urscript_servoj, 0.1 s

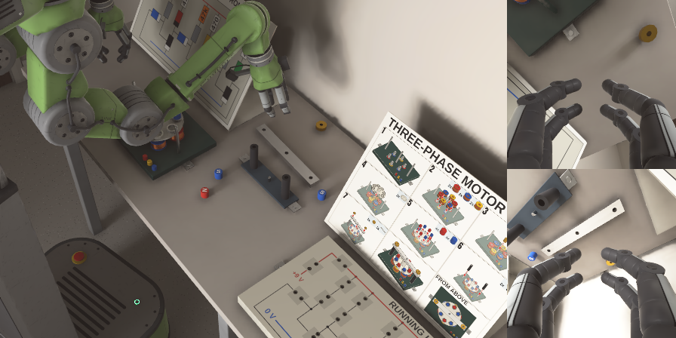R joints 16 -13 57 73 125 129 74, 508 -357 926, 19 -21 -96, 75 66 0, 24, tips 19 -20 146, 18 20 147, -18 20 147, -18 -20 147. L joints -12 -27 62 78 120 148 82, 422 125 890, 0 -1 -100, -65 76 -1, 24, tips 18 20 147, 18 -20 146, -18 -20 146, -18 20 146. Torso joints 735. Base. Camera -427 -1011 2005, 52 40 -75, 62 -79 0
servoj([0.2716, -0.2316, 1.0008, 1.2731, 2.1798, 2.2440, 1.2890]) # right
rq_move(207) # right
set_thumb([0.019, -0.020, 0.146]) # right
set_index([0.018, 0.020, 0.147]) # right
set_middle([-0.018, 0.020, 0.147]) # right
set_ring([-0.018, -0.020, 0.147]) # right
servoj([-0.2041, -0.4650, 1.0878, 1.3531, 2.0937, 2.5873, 1.4285]) # left
rq_move(206) # left
set_thumb([0.018, 0.020, 0.147]) # left
set_index([0.018, -0.020, 0.146]) # left
set_middle([-0.018, -0.020, 0.146]) # left
set_ring([-0.018, 0.020, 0.146]) # left
set_torso([0.735])
set_base([0.000, 0.000, 0.0000])

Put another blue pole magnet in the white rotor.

servoj([0.4098, -0.1183, 0.9339, 1.1960, 2.1153, 2.2487, 1.4775]) # right
set_index([0.018, 0.021, 0.147]) # right
servoj([-0.2048, -0.4650, 1.0878, 1.3524, 2.0928, 2.5873, 1.4285]) # left
set_thumb([0.018, 0.021, 0.146]) # left
set_ring([-0.018, 0.019, 0.146]) # left
set_base([0.000, 0.000, -0.0001])
